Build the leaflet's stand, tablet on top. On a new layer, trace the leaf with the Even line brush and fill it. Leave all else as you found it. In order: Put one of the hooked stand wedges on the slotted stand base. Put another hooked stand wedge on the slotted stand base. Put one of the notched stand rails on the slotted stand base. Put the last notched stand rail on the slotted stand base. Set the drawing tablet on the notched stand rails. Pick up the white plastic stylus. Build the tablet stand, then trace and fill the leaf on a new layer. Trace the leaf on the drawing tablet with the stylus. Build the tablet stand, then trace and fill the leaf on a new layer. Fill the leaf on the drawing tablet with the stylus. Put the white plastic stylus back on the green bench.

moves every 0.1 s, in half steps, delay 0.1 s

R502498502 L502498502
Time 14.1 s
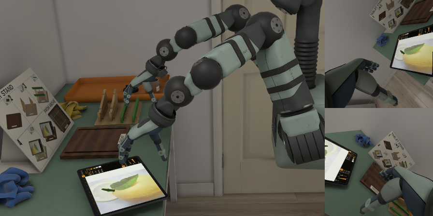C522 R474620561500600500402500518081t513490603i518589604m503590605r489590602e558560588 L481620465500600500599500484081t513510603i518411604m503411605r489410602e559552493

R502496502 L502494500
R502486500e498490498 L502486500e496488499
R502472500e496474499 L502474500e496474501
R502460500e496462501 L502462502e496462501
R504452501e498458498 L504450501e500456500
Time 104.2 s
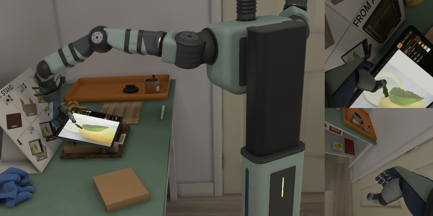C522 R610635709500600500443500582038t512514604i517565606m503564605r489565602e633527657 L403651596576564496564424496008t511470604i518449604m503450605r490448602e444569581

Lt502516500i500487501m500489500r500490500
Lt502514500i500491501
Lt501506500
Li500500499
Li500502500
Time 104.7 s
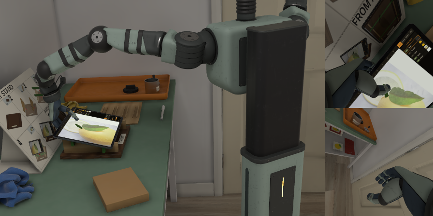C522 R610635709501600500443500582038t512514604i517565606m503564605r489565602e633526657 L403651596576564496564423496034t513484604i518437605m503438605r489438602e444569582

hold
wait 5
Le502490500
Le504478499
Le504476501
Le502484498
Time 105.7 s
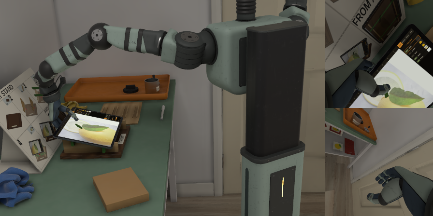C522 R610635709501600500443500582038t512514604i517565606m503564605r489565602e633527657 L403651596577564496564423496033t513484604i518439605m503438605r489438602e444567582

L502498500e501484496
Le500486492
hold
Le498496492
L502498498
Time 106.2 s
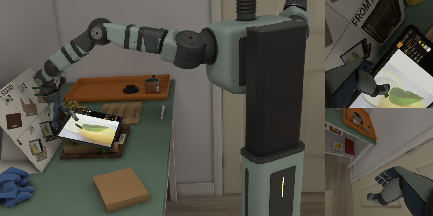C522 R610635709501600500443500582038t512514604i517565606m503564605r489565602e633527657 L403652596577564496564423496033t513484604i518439605m503438605r489438602e444563580

Le498502490
hold
Le496512493
hold
Le496522499
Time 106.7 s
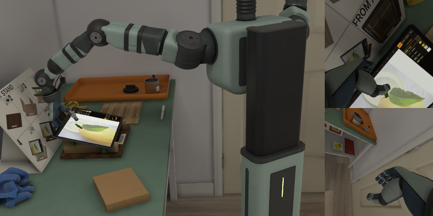C522 R610635709501600500443500582038t512514604i517565606m503564605r489565602e633527657 L403651596577564496564423496033t513484604i518439605m503438605r489438602e444563578

Le494528501
hold
Le498526509
Le499532513
Le499536516
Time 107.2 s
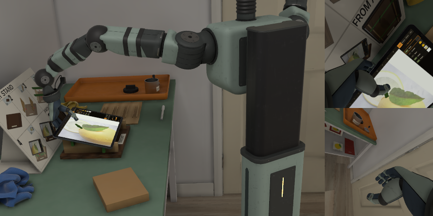C522 R610635709501600500443500582038t512514604i517565606m503564605r489565602e633527657 L403651596577564496564423496033t513484604i518439605m503438605r489438602e443568577

L502498498e501538522
Le503536524
L500498498501500504500
L496496499500500510500
L491492498500498520500
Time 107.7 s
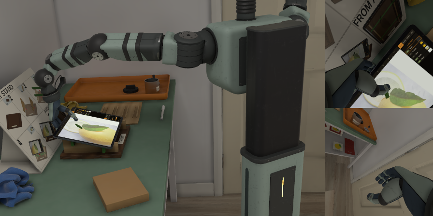C522 R610635709501600500443501582038t512514604i517565606m503564605r489565602e633526657 L403651596575566496566425496033t513484604i518439605m503438605r489438602e443575580

L485488499500498529500
L484486499501498535500
L486486501501500536500
L488486500502500538500
L488482500501500536500
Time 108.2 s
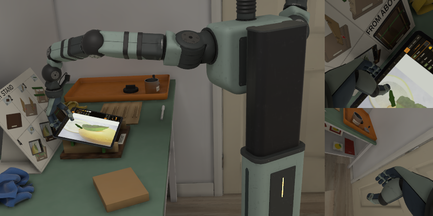C522 R610635709500600500443500582038t512514604i517565606m503564605r489565602e633526657 L398650596555583497583445497033t513484604i518439605m503438605r489438602e442569564

L496462501502500530500
L509440502502500520500
L529434514507502515500
L550440533515504515500
L565458550522504518500
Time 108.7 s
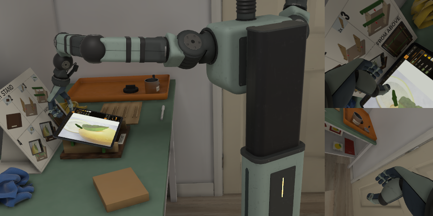C522 R610635709501600500443501582038t512514604i517565606m503564605r489565602e633526657 L400638599535594501593465494033t513484604i518439605m503438605r489438602e443570548

L571478557527506521500
L572490561529506523500
L570490563529506523500
L573490565529508521500
L572492563529508521500
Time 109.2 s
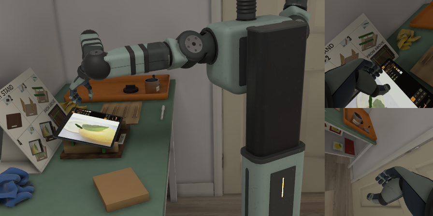C522 R610635709501600500443500582038t512514604i517565606m503564605r489565602e633526657 L416633616516596523598487483033t513484604i518439605m503438605r489438602e446580538

L572494563529506521500
L570494563529506523500
L570494563529508523500
L570492563529508523500
L570492563529508523500
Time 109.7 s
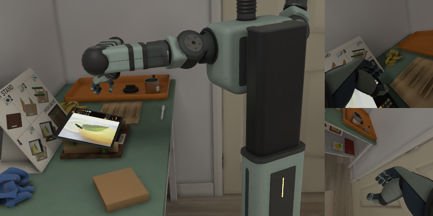C522 R610635709501600500443500582038t512514604i517565606m503564605r489565602e633526657 L434631634499589546596513477033t513484604i518439605m503438605r489438602e445577541

L570494561529506523500
L562496555526506519500
L557496549522506516500e501462594
L550494543519506514500e517430623
L550492547522506516500e539420657
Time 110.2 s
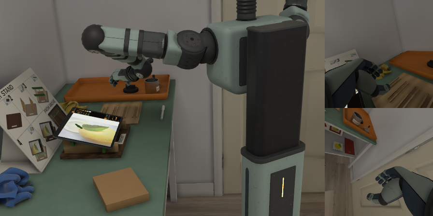C522 R610635709501600500443500582038t512514604i517565606m503564605r489565602e633527657 L449630649488575565591535477033t513484604i518439605m503438605r489438602e442565562

L554490552524504519500e546454656
L550496545522504516500e536496617
L537498529514504509500e525510570
L517496513509502504500e514504536
hold
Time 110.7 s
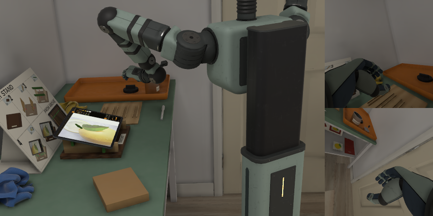C522 R611636709500600500443501582038t512514604i517565606m503564605r489565602e633526657 L460629660482562576585550480033t513484604i518439605m503438605r489438602e451556593

hold
hold
hold
hold
L500500498
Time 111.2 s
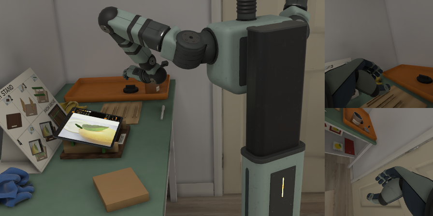C522 R610636709500600500443500582038t512514604i517565606m503564605r489565602e633526657 L460629660481561577584550481033t513484604i518439605m503438605r489438602e452556595

L498500498
hold
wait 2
B500500502
B500500508
B499501518
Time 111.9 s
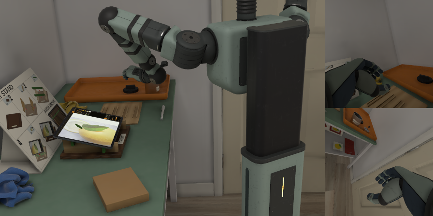C522 R610636709500600500442500582038t512514604i517565606m503564605r489565602e633526657 L460629660481561577585550481033t513484604i518439605m503438605r489438602e452556595

B498501529
B498501539
B498501548
B498502556
B497502565
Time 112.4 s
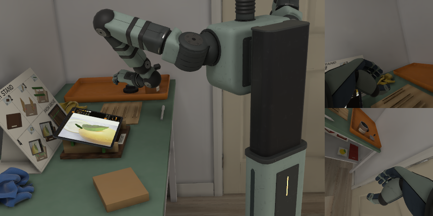C522 R592636712500600500432500574038t512514604i517565606m503564605r489565602e623526663 L449629644471561574586550492033t513484604i518439605m503438605r489438602e450556581

B497503571
B496503576
B496503579
B496502582
L502498498 B497502584
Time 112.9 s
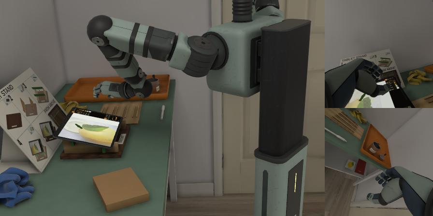C522 R553635710501600500415501553038t512514604i517565606m503564605r489565602e597526671 L433629606453561563585550516033t513484604i518439605m503438605r489438602e451556547

B496502583
B496503582
B496503578
B497502574
B497502569
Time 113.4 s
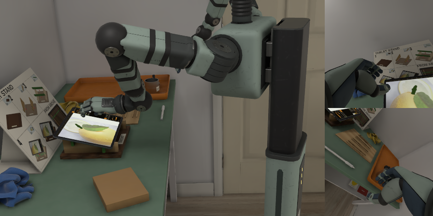C522 R513635696501600500403501525038t512514604i517565606m503564605r489565602e566526672 L429629562436561547577550540033t513484604i518439605m503438605r489438602e463556510

B497502562
B498502554
B498501546
B498501537
B499501526
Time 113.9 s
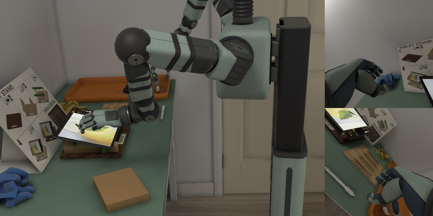C522 R488635680501600500400501505038t512514604i517565606m503564605r489565602e544526667 L433629532428561533567550555033t513484604i518439605m503438605r489438602e479556487

B500501515
hold
hold
hold
hold
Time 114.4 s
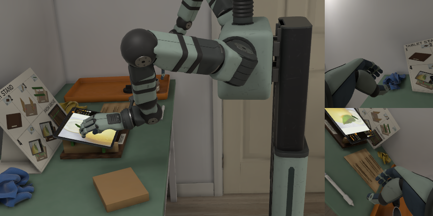C522 R484636677501600500400501502038t512514604i517565606m503564605r489565602e539526665 L435629527427561530565550557033t513484604i518439605m503438605r489438602e483556482

hold
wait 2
Rt500499500i500502500m500499499
Rt500493501i499509501m500488494r500493498
Rt500484501i497518500m501479481r501480487
Rt501479499i496521498m502475466r502469467
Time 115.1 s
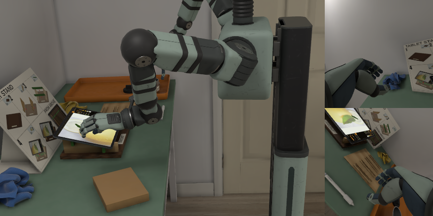C522 R484636677500600500400500502040t512512605i517567606m503562604r489564602e539526665 L435629527427561530565550557033t513484604i518439605m503438605r489438602e483556482

Rt500482498i496516497m502483464r502477461
Rt501489498m501493479r501488469
Rt500495499i499503499m500499490r501498485
Rm500500496r500499494
Ri500499500m500500497r500500496
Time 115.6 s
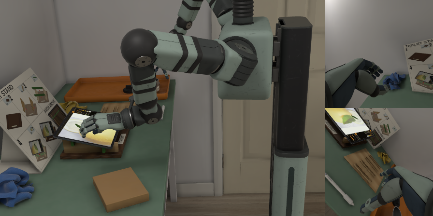C522 R484635677500600500400500502061t513490603i513589604m505537565r491533559e539526665 L435629527427561530565550557033t513484604i518439605m503438605r489438602e483556482

R502502500t500504501i500496501 L502502502500504500500
R504506499t500507501i500493501 L502506502500508500500
R504514501t500509499i500491498 L502512502500516500500
R504520501t500511493i500490493 L502518502500522500500e477450654
R507526503500502500500t500511489i500490489 L500520500500528500500e479474696
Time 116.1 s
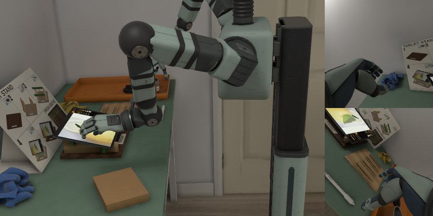C522 R484637677501600500400501502051t513496604i513582605m505537562r491533556e539528666 L435630527429561535569550553033t513484604i518439605m503438605r489438602e481550492

R509532502t500511488i500490489 L498522498500528500500e491518702
R508536500t500510492i500490493 L498522498500530500500e501558686
R508542500500502502500t501510496i501490497 L498522498500532500500e509586651
R510546500t501510498i501491499 L498520500500530500500e511584602
R510550500500502500500t501505499i501495500 L500512502500516500500e506550548
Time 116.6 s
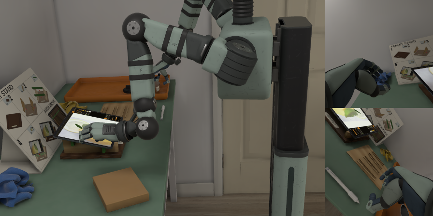C522 R486646678500600500400500503026t513512591i513565592m505537562r491533555e536534671 L435636528441561552580550532033t513484604i518439605m503438605r489438602e479557541

R508542498500502500500i501495500 Le502514512
R506524499
Ri500497500
Rt500502500
Rt500504500
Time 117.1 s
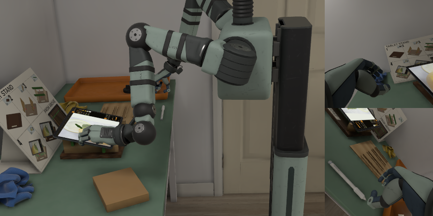C522 R487655678500600500400500504017t514518590i514557592m505537562r491533555e534541675 L435637529445561557582550526033t513484604i518439605m503438605r489438602e480563546

Rt500502500i500499500 L502500498
Rt500505498i501493497m500500499r500501499
R501498496t500501500i500500499m500500501r500501500
Rt500501500i500501500m500500501
Rm500500501r500500501 L503500495
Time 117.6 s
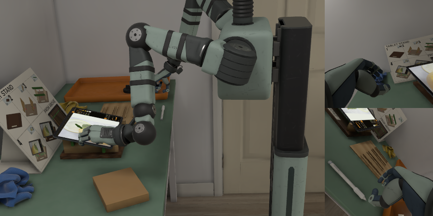C522 R487655678500600500400500504010t514522590i515553590m505536562r491534555e534541675 L435637529445561556582550526033t513484604i518439605m503438605r489438602e480563546

hold
L502500498
hold
L499498496
L493498485498494500500
L483498469494486501500
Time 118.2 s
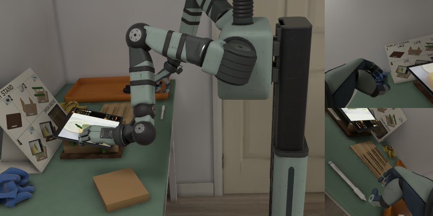C522 R487655678500600500400500504012t514522590i514556591m505536563r491534556e534541675 L434637528445561556582550526033t513484604i518439605m503438605r489438602e480563546

L473496450492478502500
L466494434488472502500
L461494418485466499500
L461498408484460493500e494460440
L464500403487458486500e499452425
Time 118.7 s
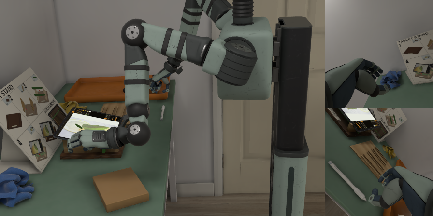C522 R487655678500600500400500504012t514522590i514556591m505536563r491534556e534541675 L426636514434565538575553539033t513484604i518439605m503438605r489438602e477558537

L469504400490460480500e503450414
L478510402492464473500e508454409
L484514413497470466500e516456399
L490514431504480460500e526458390
L494512452512494459500e534464389
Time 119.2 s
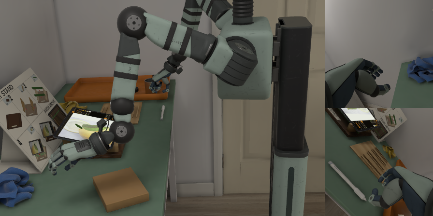C522 R487655678500600500400500504012t514522590i514556591m505536563r491534556e534541675 L419639488441580510568543559033t513484604i518439605m503438605r489438602e479546513

L497506474517508462500e542474385
L499496494521522465500e550484384
L500484510525534472500e555496389
L501468522527546482500e558506394
L502452528525554495500e559518402
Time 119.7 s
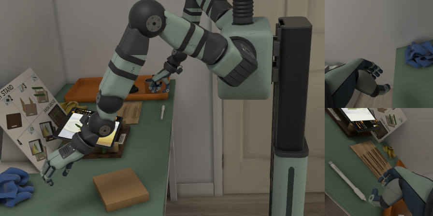C522 R487655678500600500400500504012t514522590i514556591m505536563r491534556e534541675 L419641484471592528583509555033t513484604i518439605m503438605r489438602e491539484

L504442530524560507500e558526413
L508436527520560516500e553536422
L512432520517558525500e549540431
L515434515514554530500e545544442
L518438510511548532500e537542454
